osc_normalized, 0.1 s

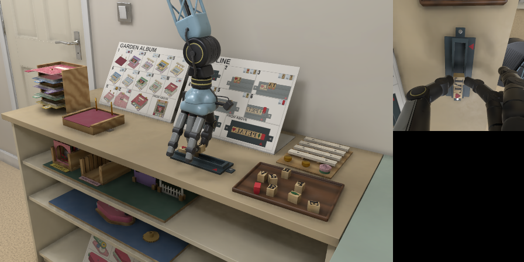R 618 94 863, 0 0 -100, -94 -35 0, 20, tips 0 -22 175, 30 97 176, 0 21 177, -30 107 171. Camera 34 -736 1302, 53 77 -37, 83 -56 2

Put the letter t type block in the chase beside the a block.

[0.001, 0.003, -0.023, -0.005, 0.007, 0.000, 0.93, 0.000, 0.000, 0.000, 0.000, 0.000, 0.000, 0.000, 0.000, 0.000, 0.000, 0.000, 0.000]
